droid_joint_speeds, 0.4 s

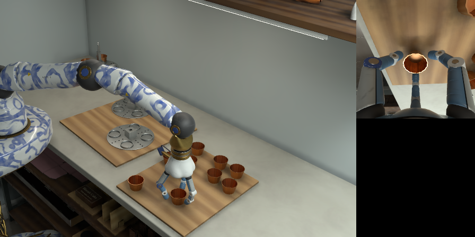R joints 55 73 -34 43 34 72 -45, 318 -586 40, 0 0 -100, 83 -55 0, 61, tips 0 -38 147, 33 19 147, -33 19 146. Torso joints 573. Base. Camera -442 -1293 917, 63 60 -50, 70 -71 4

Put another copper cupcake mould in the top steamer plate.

[0.00, 0.00, 0.00, 0.00, 0.00, 0.00, 0.00, 0.80, 0.000, 0.032, 0.000, -0.028, -0.015, -0.002, 0.027, -0.017, 0.000, 0.000, 0.000, 0.000, 0.000]
